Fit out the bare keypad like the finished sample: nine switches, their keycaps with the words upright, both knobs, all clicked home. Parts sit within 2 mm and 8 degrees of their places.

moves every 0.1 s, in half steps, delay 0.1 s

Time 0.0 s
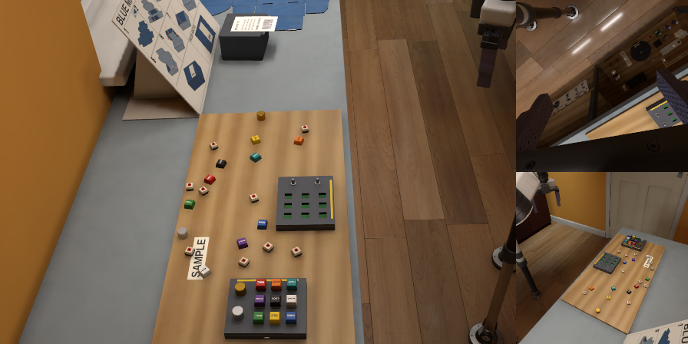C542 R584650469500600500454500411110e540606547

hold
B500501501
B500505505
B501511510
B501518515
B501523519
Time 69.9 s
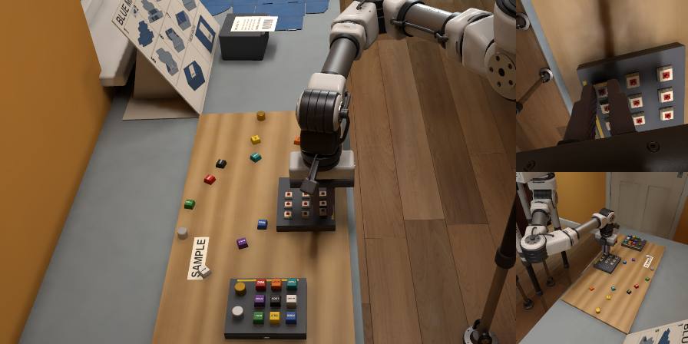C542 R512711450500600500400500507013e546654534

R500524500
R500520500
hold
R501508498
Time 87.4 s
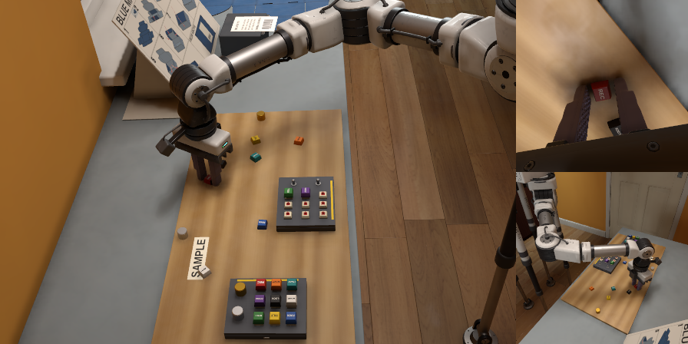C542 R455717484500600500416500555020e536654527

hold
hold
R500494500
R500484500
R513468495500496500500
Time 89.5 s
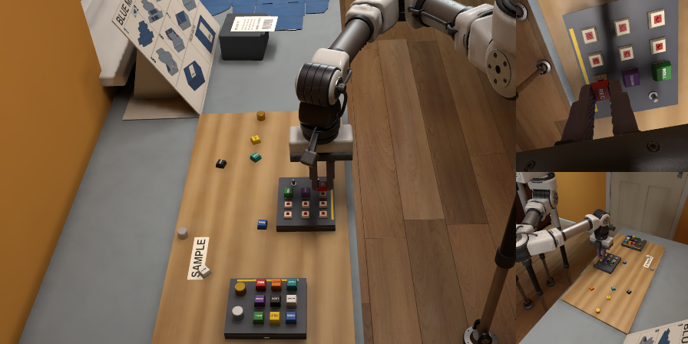C542 R512707463501600500400501507017e559652541

R500502500
R500510500
R499516502
R501520503
R502518501
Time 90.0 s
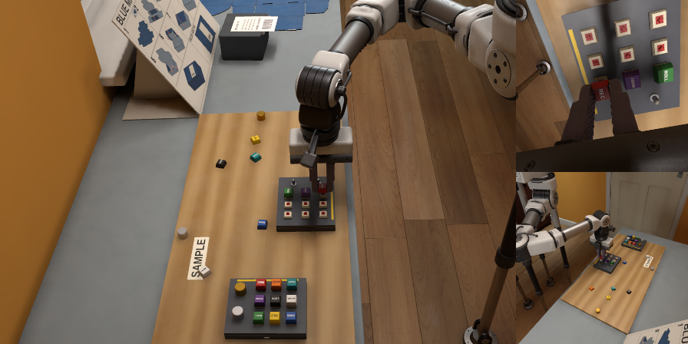C542 R512708463500600500400500507017e559652541

R500518500
R500518500
R500516500
R500514500
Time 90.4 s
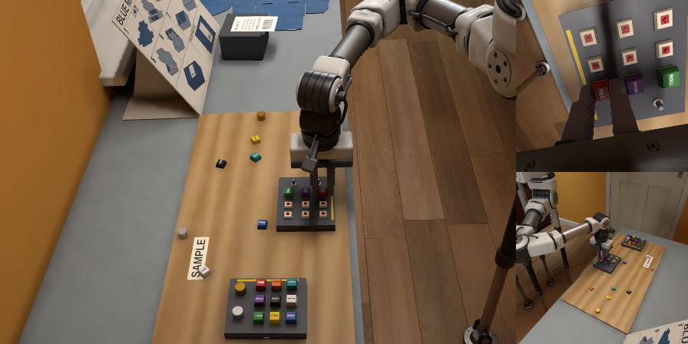C542 R512711463500600500400500507017e559654541

R500506500
R500498500
R500496500
hold
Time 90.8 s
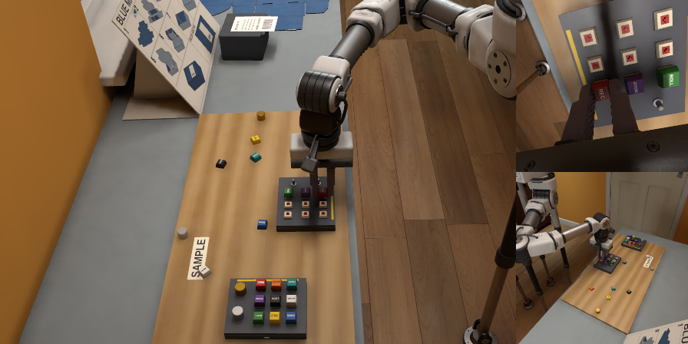C542 R512711463500600500400501507017e559653541

hold
R500498500502500501510
R499500502502500501506
hold
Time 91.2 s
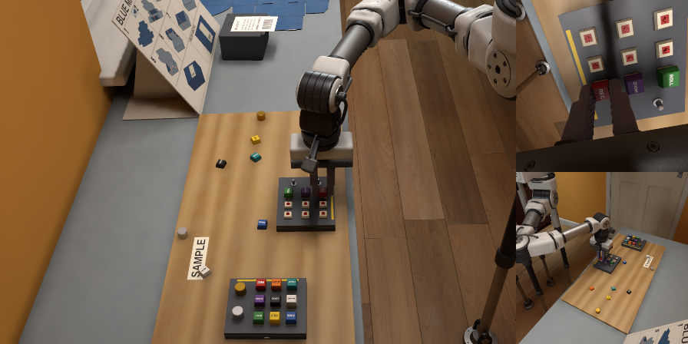C542 R512711463500600500400500507017e559653541

hold
R500500500
R500498500
R501486498
R498474504498498499504
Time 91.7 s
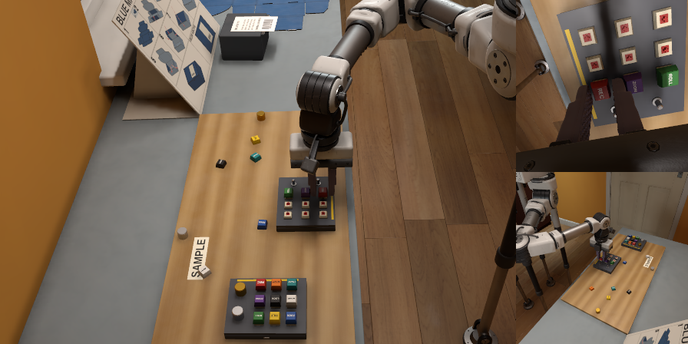C542 R512711463500600501400500507023e559653541

R483472527500494500500
R462480557500488500500e529490514
R446490581500482500500
R438496592500478500500
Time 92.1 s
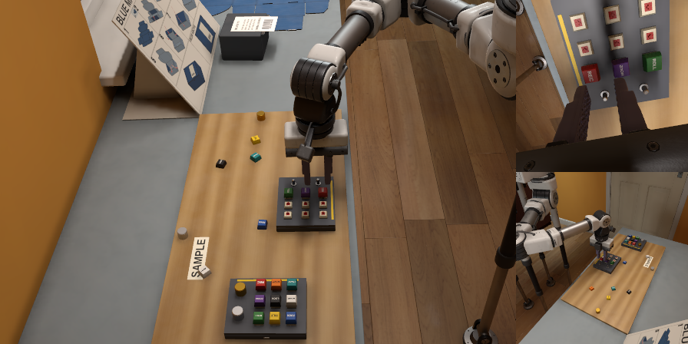C542 R509706468500600501400500503027e561650542

R435500600500478500500
R435502600499478502500
R435506600499478502500
R435510600502478501500e498500499
